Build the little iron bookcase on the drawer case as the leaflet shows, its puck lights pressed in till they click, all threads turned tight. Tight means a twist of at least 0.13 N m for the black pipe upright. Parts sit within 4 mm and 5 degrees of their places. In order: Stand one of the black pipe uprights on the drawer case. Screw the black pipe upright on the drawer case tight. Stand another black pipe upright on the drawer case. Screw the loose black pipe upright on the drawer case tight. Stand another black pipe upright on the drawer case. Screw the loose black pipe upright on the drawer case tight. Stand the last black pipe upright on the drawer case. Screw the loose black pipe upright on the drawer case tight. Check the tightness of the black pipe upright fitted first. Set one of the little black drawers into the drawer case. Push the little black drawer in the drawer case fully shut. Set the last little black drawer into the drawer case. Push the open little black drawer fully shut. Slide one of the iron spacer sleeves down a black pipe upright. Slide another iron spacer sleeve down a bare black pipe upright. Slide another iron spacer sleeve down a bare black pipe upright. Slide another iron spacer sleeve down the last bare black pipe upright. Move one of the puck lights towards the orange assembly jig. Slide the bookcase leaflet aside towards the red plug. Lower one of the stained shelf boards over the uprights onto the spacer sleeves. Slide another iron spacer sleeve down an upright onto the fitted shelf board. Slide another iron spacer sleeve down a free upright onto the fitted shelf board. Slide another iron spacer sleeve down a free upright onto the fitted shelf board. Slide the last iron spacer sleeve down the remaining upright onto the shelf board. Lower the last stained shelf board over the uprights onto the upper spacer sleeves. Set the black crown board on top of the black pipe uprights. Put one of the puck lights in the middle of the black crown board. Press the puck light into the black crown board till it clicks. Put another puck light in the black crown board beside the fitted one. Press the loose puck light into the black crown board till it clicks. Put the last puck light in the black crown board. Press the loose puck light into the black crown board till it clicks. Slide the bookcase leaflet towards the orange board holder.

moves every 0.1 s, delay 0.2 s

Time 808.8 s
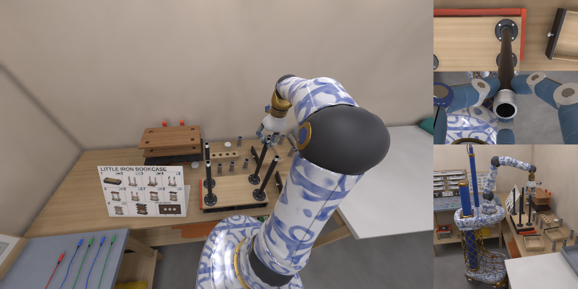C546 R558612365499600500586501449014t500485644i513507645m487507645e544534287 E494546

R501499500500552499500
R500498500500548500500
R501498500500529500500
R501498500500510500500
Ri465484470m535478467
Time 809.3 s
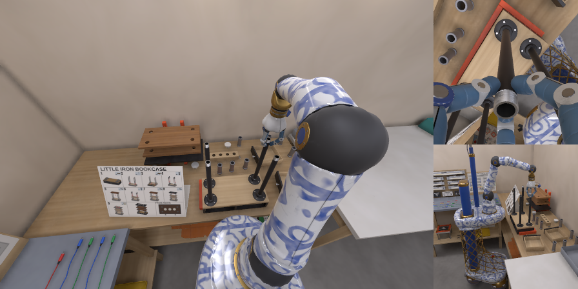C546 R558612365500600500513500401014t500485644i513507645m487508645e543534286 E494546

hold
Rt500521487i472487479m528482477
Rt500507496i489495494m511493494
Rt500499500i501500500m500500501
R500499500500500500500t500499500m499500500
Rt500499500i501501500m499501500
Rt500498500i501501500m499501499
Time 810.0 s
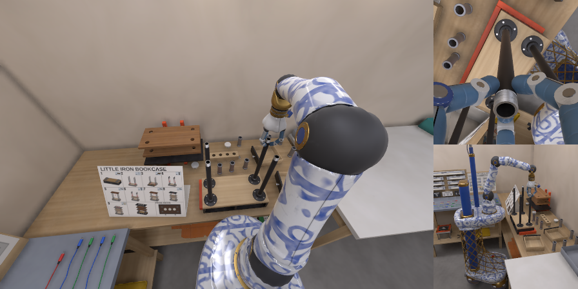C546 R558612365500600500509500400017t500484645i514508645m485508646e543534287 E494546

R500500499500496500500t500495500i505503500m496503499
R500500499500478500500t500493501i506503501m494503500
R500500500500459500500i505503501
R500500500500450500500t500497501m497502501
R500499500500449500500
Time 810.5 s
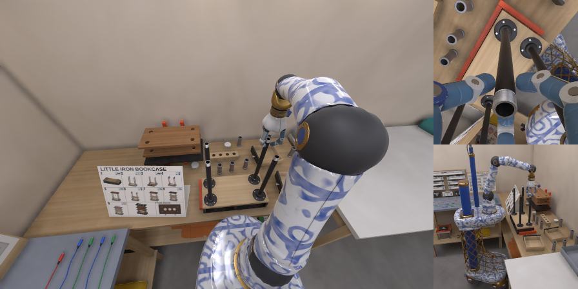C546 R558612365500600500522500403027t500478645i519510646m481511646e543534286 E494546

R500499500500448501500i501501500
R500500500500449501500
R500500500500449500500t500499500
R500500500501449500500
R500500500501448500500
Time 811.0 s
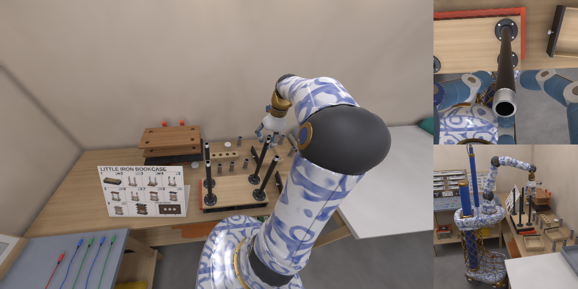C546 R558612365500600500593500462034t500475646i521512646m478513647e544534287 E494546

R501500500500448500500
R500499500500448500500e506501500
R500499500500449500500
R501500500500449501500
R500500500500449501500
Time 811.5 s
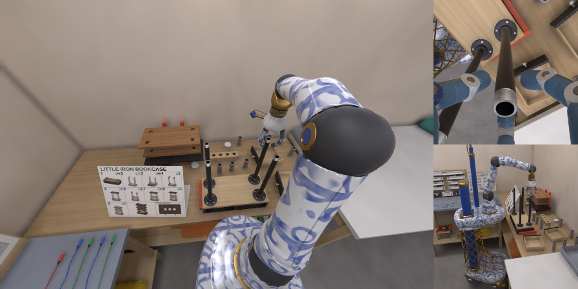C546 R558612365500600500583500556035t500474646i522513646m478513647e545534286 E494546

R500500500500449500500
R500499500500448500500
R500500500500449500500
R500500500500449500500
R500500500500448500500
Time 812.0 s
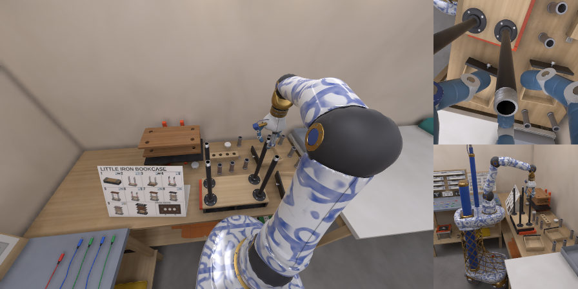C546 R558612365500600500501500600035t500474646i522513646m478513647e547534286 E494546

R500500500500448500500
R500500500500448500500
R499499500501449501500
R500499500501449501500
R500500499500449500500
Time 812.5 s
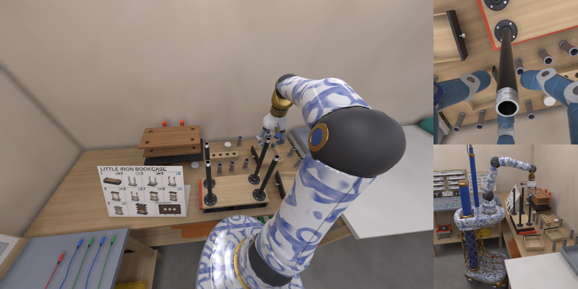C546 R558612365500600500418500557035t500474646i522513646m478513647e548535286 E494546

R500500500500449499500e506501499
R500500500500449500500
R501500500500448500500
R500500500501449500500
R499499500501449501500
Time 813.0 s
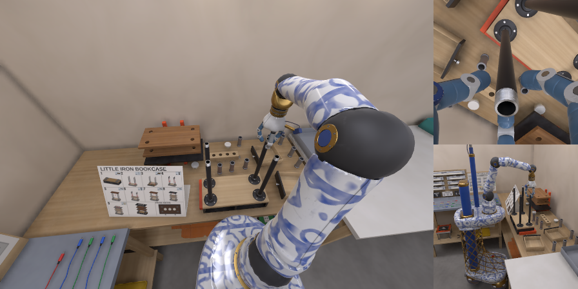C546 R558612365500600500407500464035t500474646i522513646m478513647e550535286 E494546

R500499499500453500500
R501500500500470500500
hold
R500500500500498500500
hold
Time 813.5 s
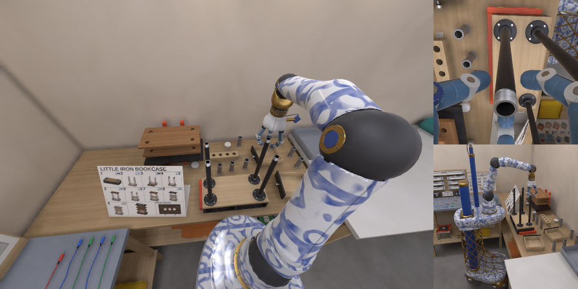C546 R558612365500600500464500407035t500474646i522513646m478513647e552535285 E494546

hold
Rt500502500i498499500m502498500
R499500500501501500500t500507500i493496500m507496500
Rt500511500i491495500m510494500
Rt500503499i496497498m505497498
Rt500513494i482490490m518490490
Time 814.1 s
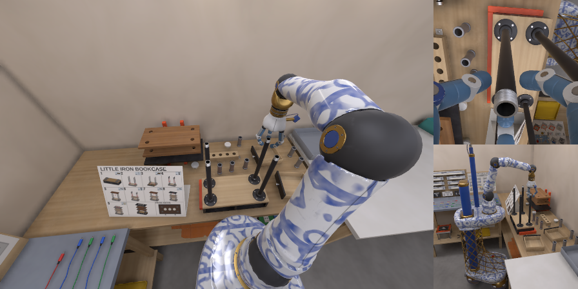C546 R558612365500600500465500406030t500477646i520512646m480511647e552535285 E494546

Rt500524486i470482477m530483477
Rt500530480i463479467m537479466
Rt500529481i464479468m536479467
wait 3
R500499500500504500500
R500499500500521500500
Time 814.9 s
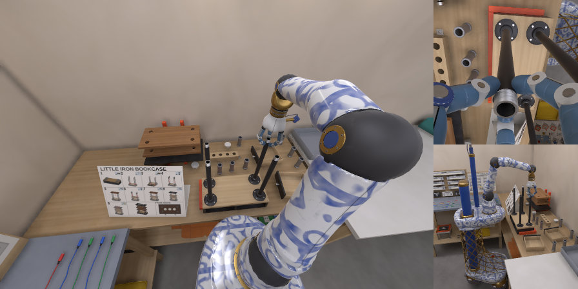C546 R558612365500600501465500406014t500485644i513507645m487507645e552535285 E494546

R500499500500540500500
R500499500500549500500
R500499500500551500500
R500499500499552500500
R500499500499551500500
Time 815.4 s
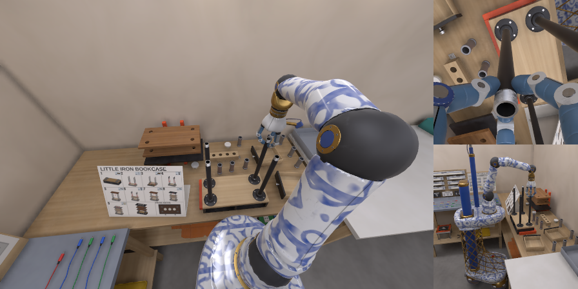C546 R558612365500600501424500435014t500485644i514507645m487507645e550535285 E494546

R500499500500551500500
R500499499500551500500
R500499500500552500500
R500499500500551500500i464481468m536480468
R500499500500551501500
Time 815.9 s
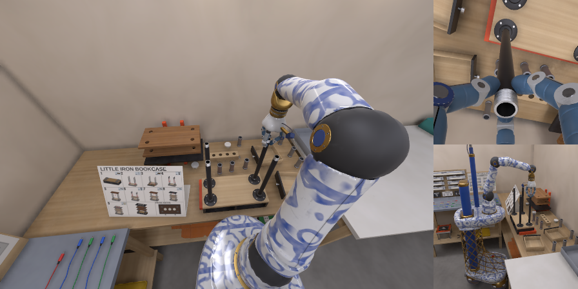C546 R558612365500600501404500527014t500485644i513507645m487507645e548534285 E494546

R500499500500551501500
R500499500500552500500
R500499500500552500500e501500500
R500499500500551500500
R500499500500552500500
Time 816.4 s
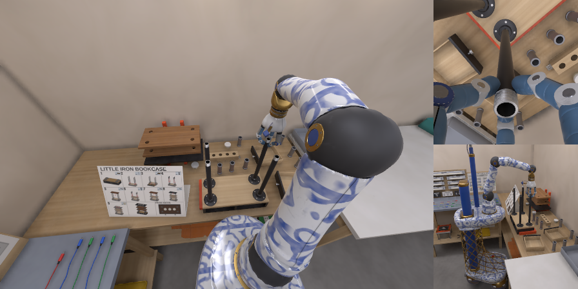C546 R558612365500600501468499595014t500485644i513508645m487507645e546534286 E494546

R500499500500551500500
R500499500500552501500
R500499500500551501500
R500499500500551500500
R500499500500552500500
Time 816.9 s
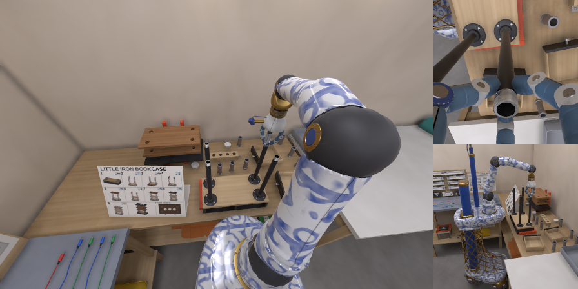C546 R558612365500600500560500580014t500485644i513508645m487507645e546534286 E494546

R500499500500551500500
R500499500500551500500
R500499500500551500500
R500499500500551500500
R500499500500552500500
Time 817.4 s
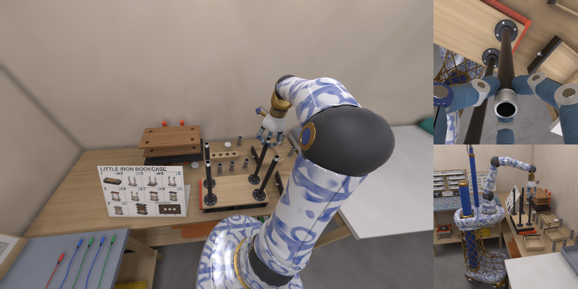C546 R558612365500600500600500496014t500485644i513508645m487507645e544534286 E494546

R500499500500552500500
R500499500500551500500
R500499500500551500500
R501499500500548500500
R501499500500530500500
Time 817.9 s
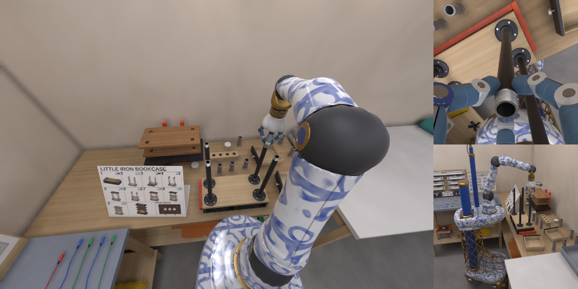C546 R558612365500600501553501415014t500485644i513508645m487507645e543534286 E494546

R500499500
hold
hold
Rt500515492i479489487m521489487
Rt500499500i499500500m501500500
Ri501500500m499500500
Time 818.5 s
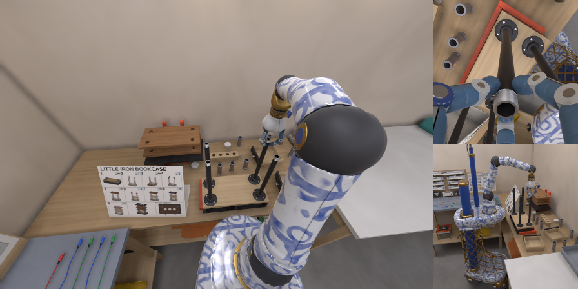C546 R558612365500600501510501400014t500485644i513508645m487507645e542534286 E494546

Rt500499500i501500500m499501500
R500500500500501500500t500499499i501501499m499501499
R500500500500497500500t500498499i501501499m499501499
R500500500500478500500t500494500i505503500m494503500
R500500500500459500500t500493502i506503501m494504501
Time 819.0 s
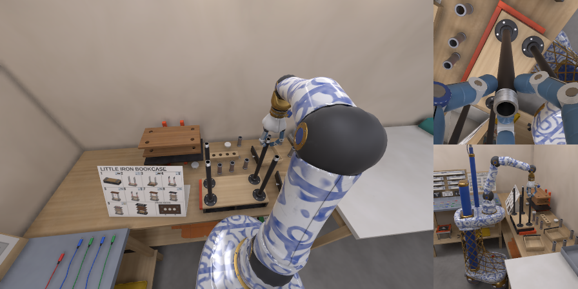C546 R558612365500600501510501400020t500482645i516509645m484509646e542534286 E494546

R500500500500450500500t500495502m495503501e505500499
R500500500500448500500
R501500500500449500500i501501501
R500499500500449500500
R500499500500449500500t500499500
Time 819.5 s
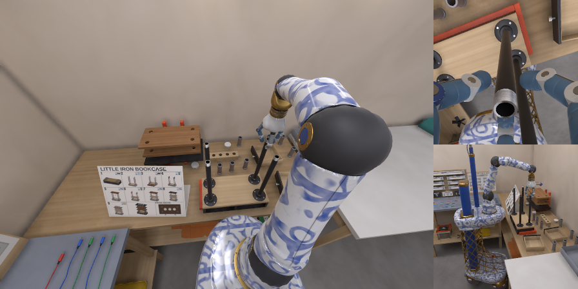C546 R558612365500600500578500438034t500475646i521512646m478512646e544534286 E494546

R500500500500449500500
R500500500500449500500
R500500500500449500500
R500500500500449500500
R500500500500449501500
